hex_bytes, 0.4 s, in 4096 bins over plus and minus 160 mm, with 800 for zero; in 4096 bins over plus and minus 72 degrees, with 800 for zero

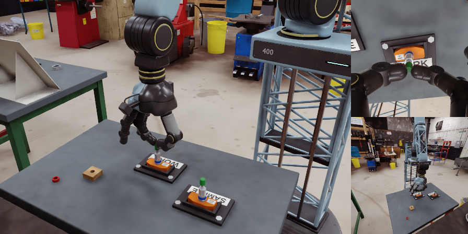R -55 421 668, 1 100 0, -75 1 66, 5, tips 0 -16 158, 30 94 176, 0 12 160, -30 94 176. Camera 1353, -1 46 89, 100 2 0

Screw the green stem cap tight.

7EA8087FF80D813D60FFF800800800800800800800800800800800800
